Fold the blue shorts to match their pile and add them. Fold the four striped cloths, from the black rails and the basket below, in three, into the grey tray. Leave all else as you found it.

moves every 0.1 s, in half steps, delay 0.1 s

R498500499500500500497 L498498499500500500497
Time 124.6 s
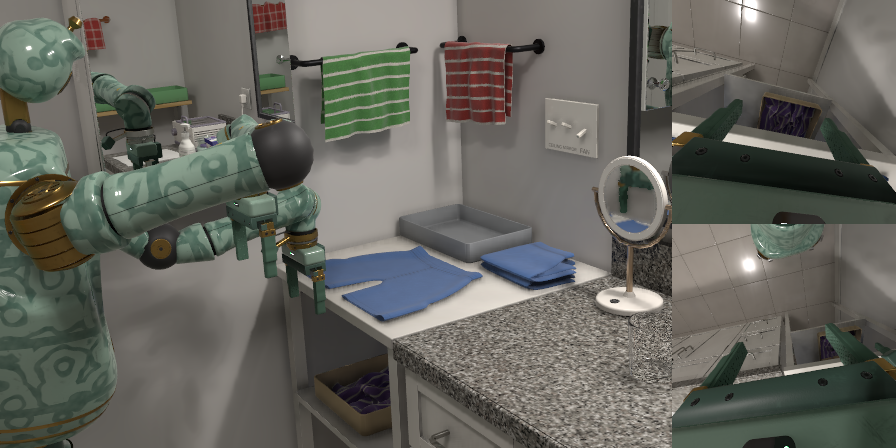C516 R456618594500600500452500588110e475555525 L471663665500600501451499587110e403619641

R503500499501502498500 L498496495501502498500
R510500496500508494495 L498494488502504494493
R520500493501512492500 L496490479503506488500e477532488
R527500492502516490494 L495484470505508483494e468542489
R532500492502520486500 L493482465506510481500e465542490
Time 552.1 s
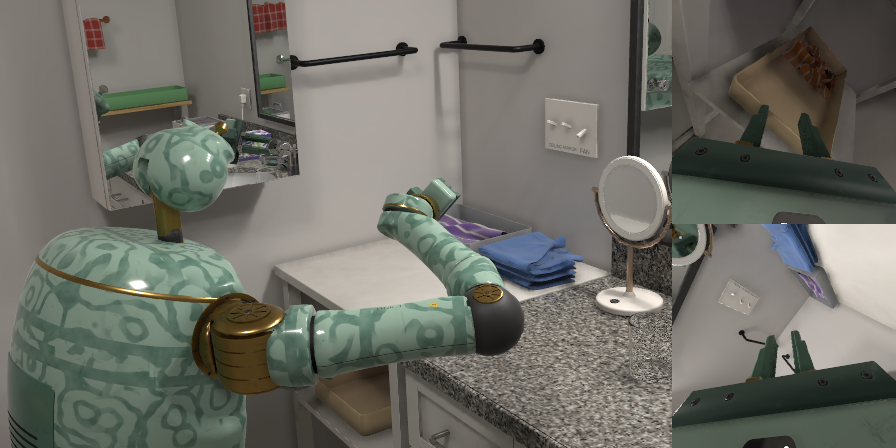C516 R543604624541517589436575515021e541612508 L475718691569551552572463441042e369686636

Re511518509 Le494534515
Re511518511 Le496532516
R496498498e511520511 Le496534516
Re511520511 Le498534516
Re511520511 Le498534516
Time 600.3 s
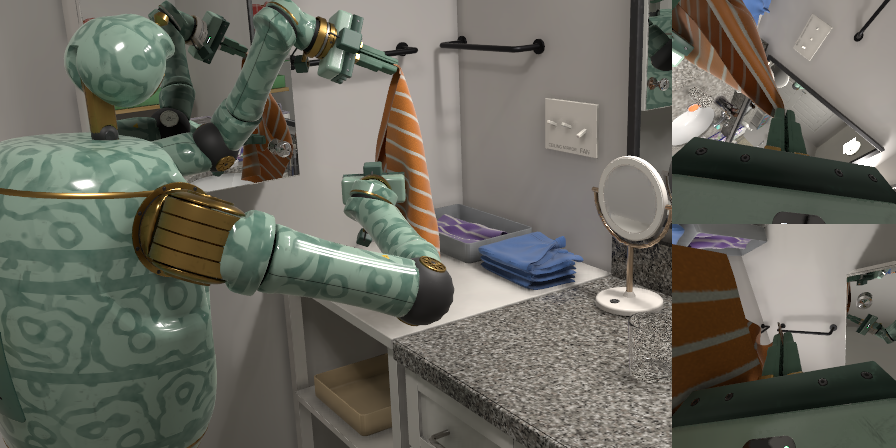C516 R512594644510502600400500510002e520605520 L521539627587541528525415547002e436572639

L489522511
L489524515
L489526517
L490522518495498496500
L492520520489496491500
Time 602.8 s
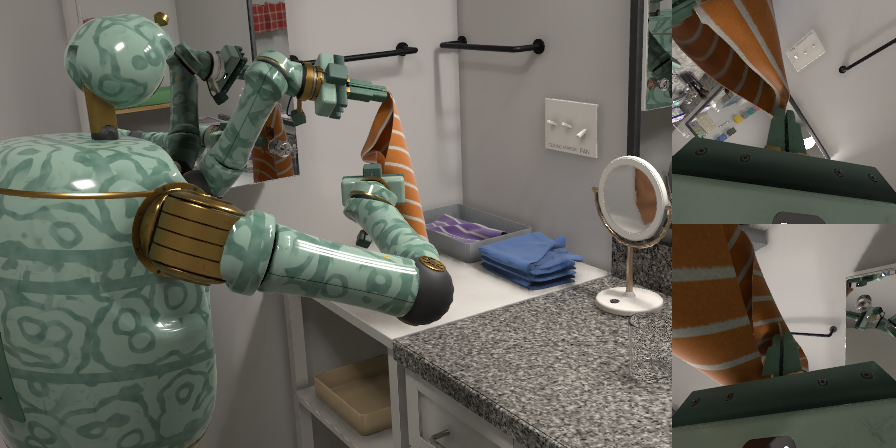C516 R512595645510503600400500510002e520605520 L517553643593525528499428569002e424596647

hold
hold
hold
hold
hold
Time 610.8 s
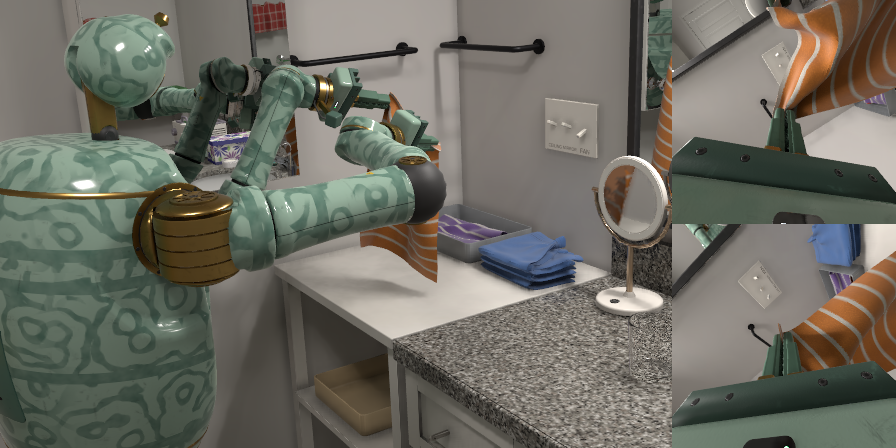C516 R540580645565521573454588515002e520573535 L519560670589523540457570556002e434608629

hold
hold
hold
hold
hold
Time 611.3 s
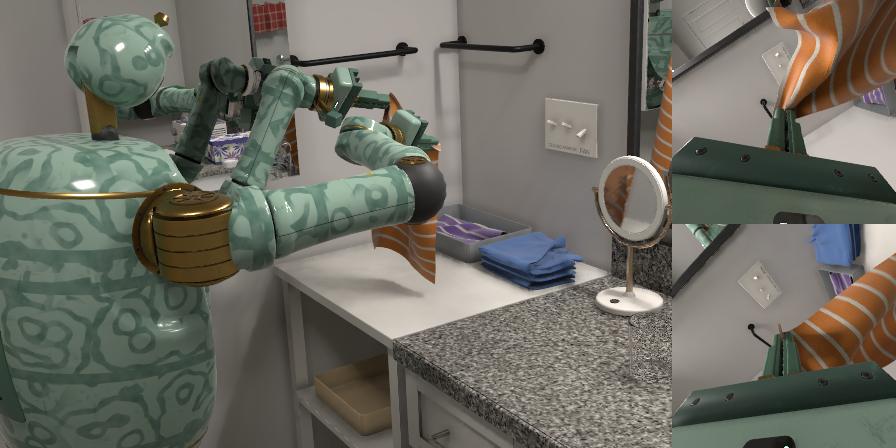C516 R540580645565521573454588515002e520573535 L519560670589523540457570556002e434608629

hold
hold
hold
hold
hold
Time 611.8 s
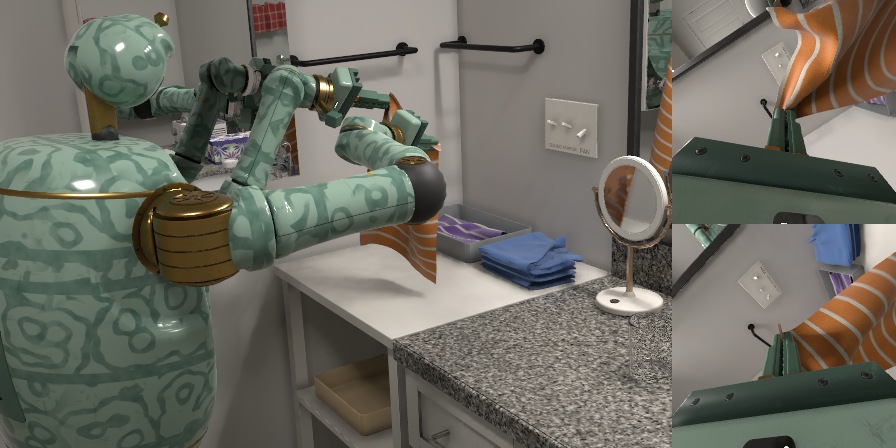C516 R540580645565521573454588515002e520573535 L519560670589523540457570556002e434608629

hold
hold
hold
hold
hold
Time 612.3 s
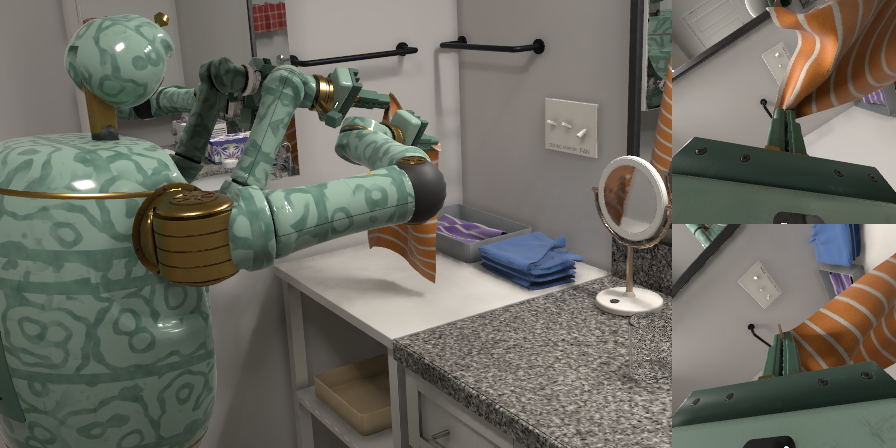C516 R540580645565521573454588515002e520573535 L519560670589523540457570556002e434608629

hold
hold
R502494501497502497500 L501502507494498498500
R506490502494502493500 L503506514489496495500
R509486504490504492500 L507510520482496492500
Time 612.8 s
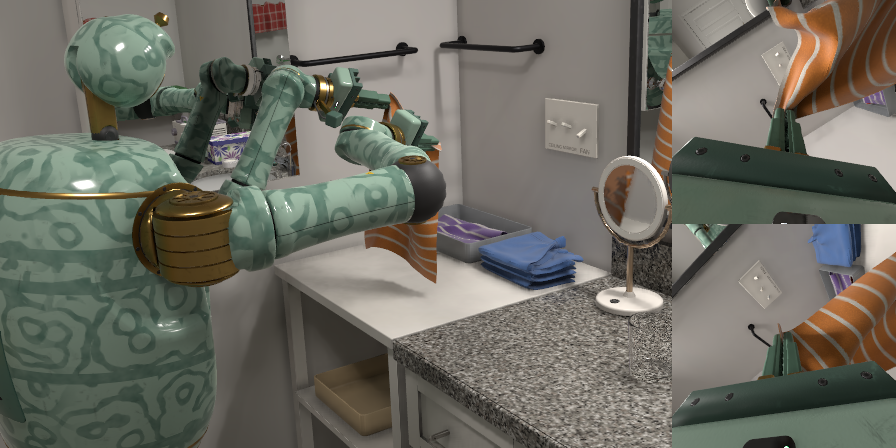C516 R540580646565521573455588515002e520573535 L520561671589523540457571555002e434608629

R513482505488506488500 L510512524478494491500
R513480505486506488500e488474519 L511514526474492489500
R513480505486506488500e488472514 L510518528474490489500
R513480505484506487500 L510518528474490489500
R516482504484506487500 L511518526472492488500
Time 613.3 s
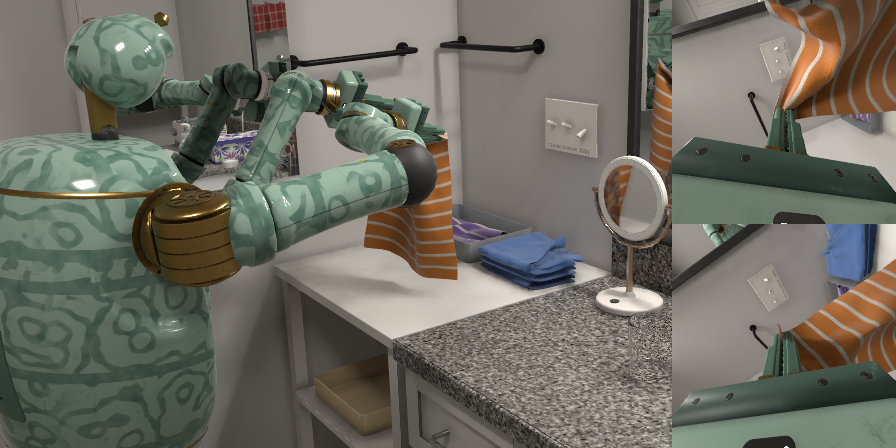C516 R544575647571522567465593506002e517567539 L522565678588524541461585535002e435606628

R514484504488504488500 L511518526473492487500
R514484504489504491500 L512518524473492487500
R511484505489504491500 L510516522472492488500
R508486506490504494500 L510516524472492488500
R508488506490504494500 L508516523475492487500
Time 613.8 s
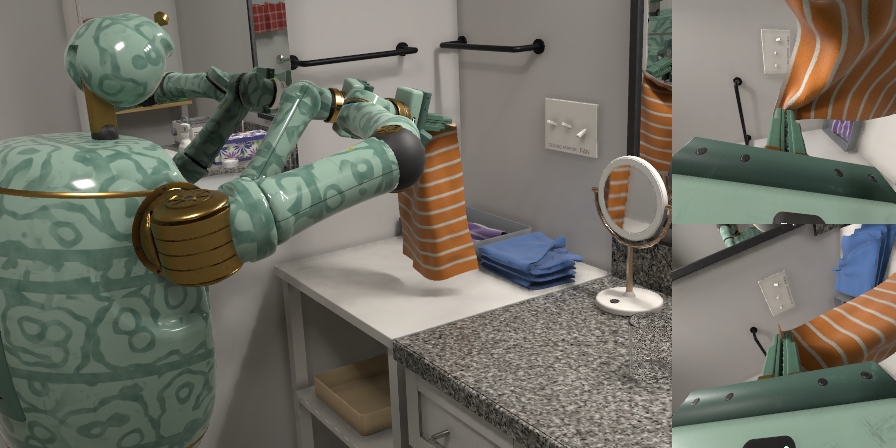C516 R548571649576523561475597495002e514563543 L526570685588525541469595509002e436605627

R508488506492504494500 L508516518477492488500
R505492504493504495500 L507512514482494490500
R503494503495502496500 L505508509487496495500
L501504503493498497500
hold
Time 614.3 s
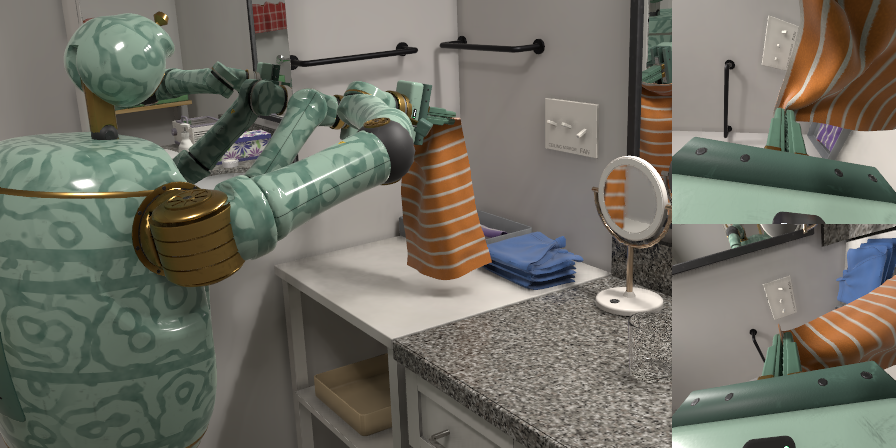C516 R550569650579524556479597489002e510561547 L528574690588525541478597489002e437603627

hold
hold
hold
hold
hold
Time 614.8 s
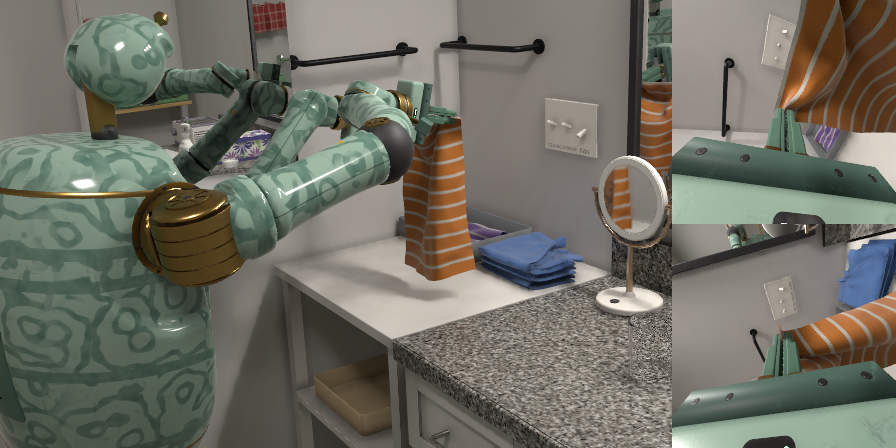C516 R551568650579524557479597489002e510561547 L528574690588524541479597488002e437603626

hold
hold
hold
hold
hold
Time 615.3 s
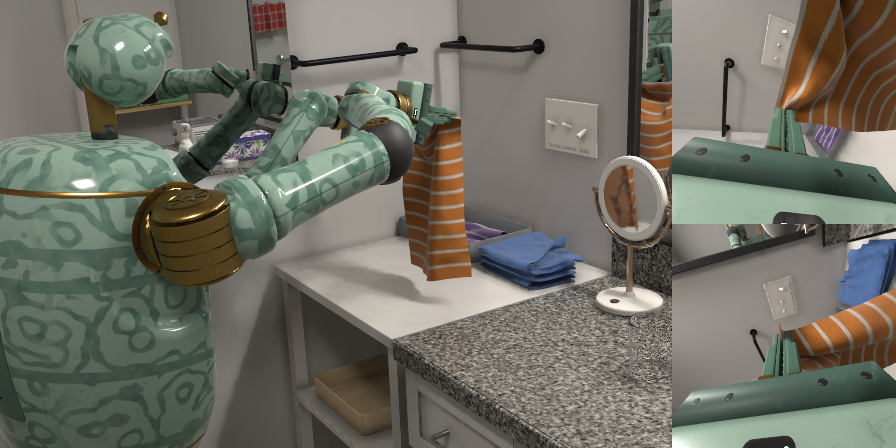C516 R551568650579524557479597489002e510561547 L528574690588524541479597488002e437603626

hold
hold
hold
hold
hold
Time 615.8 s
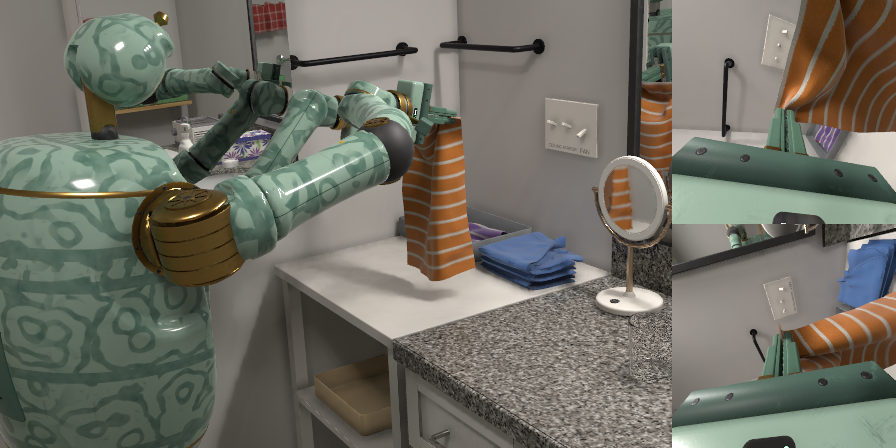C516 R551568650579524557479597489002e510561547 L528574690588524541479597488002e437603626

hold
hold
hold
hold
hold
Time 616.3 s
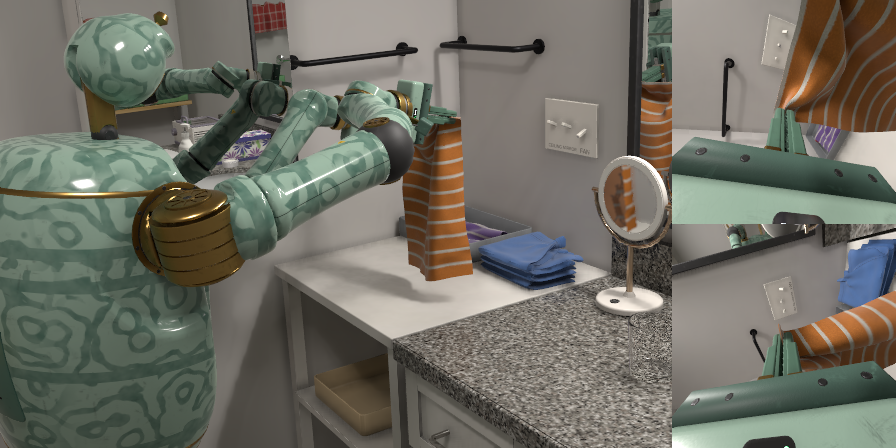C516 R551568650579524557479597489002e510561547 L528574690588524541479597488002e437603626

hold
hold
hold
hold
hold
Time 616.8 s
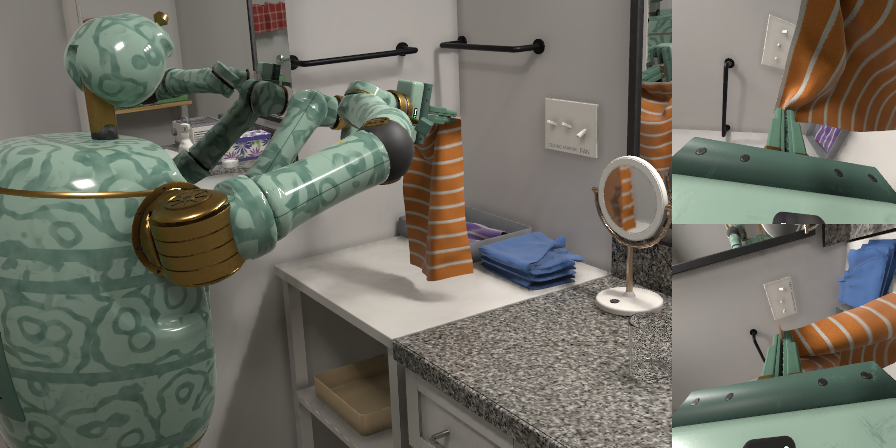C516 R551568650579524557479597489002e510561547 L528574690588524541479597488002e437603626

hold
hold
hold
hold
hold
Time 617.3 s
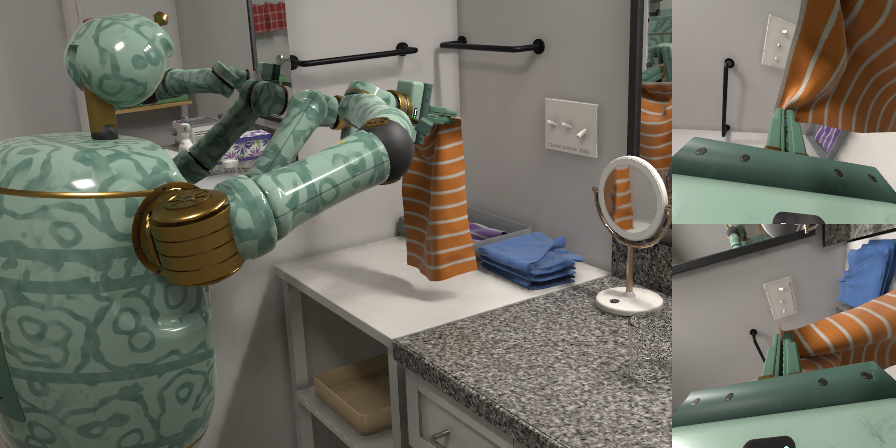C516 R551568650579524557479597489002e510561547 L528574690588524541479597488002e437603626

hold
hold
hold
hold
hold
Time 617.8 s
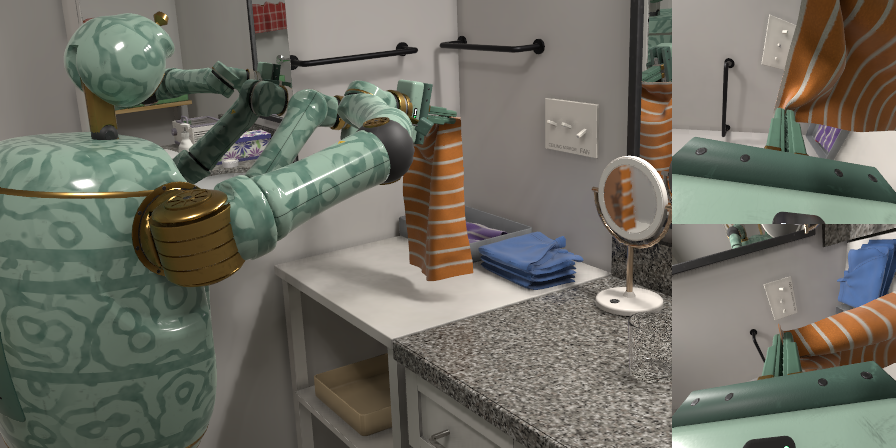C516 R551568650579524557479597489002e510561547 L528574690588524541479597488002e437603626

hold
hold
hold
hold
hold
